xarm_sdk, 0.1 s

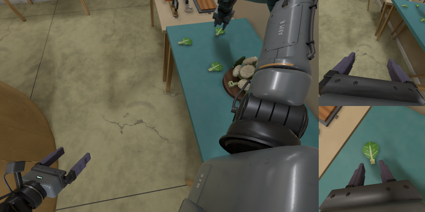R 259 -916 81, -5 -47 -88, -99 11 0, 43. L 464 69 126, 20 -72 -66, -94 -33 7, 94. Base. Camera 190 -52 608, 21 -36 -91, -87 -50 0
right.set_servo_cartesian([259.2, -915.8, 80.8, -180.0, -28.2, -96.1])
right.set_gripper_position(384)
left.set_servo_cartesian([463.8, 69.0, 125.7, 173.9, -48.3, -66.2])
left.set_gripper_position(850)
base.move(0.0, 0.0, 0.0)

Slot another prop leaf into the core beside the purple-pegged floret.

right.set_servo_cartesian([258.9, -917.2, 76.8, -180.1, -28.2, -96.0])
base.move(-0.1, 0.1, 0.0)
